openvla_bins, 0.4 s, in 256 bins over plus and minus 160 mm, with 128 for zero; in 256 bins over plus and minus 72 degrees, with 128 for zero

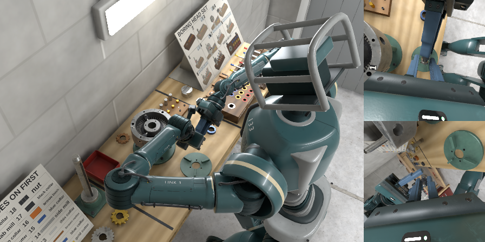R 57 55 1367, -48 86 -18, 50 44 75, 16. L 41 79 1357, 23 31 92, 84 42 -35, 27. Base. Camera 1219, 0 -65 -76

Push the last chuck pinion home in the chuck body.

128 128 128 128 128 128 1 128 128 128 128 128 128 0 128 128 128
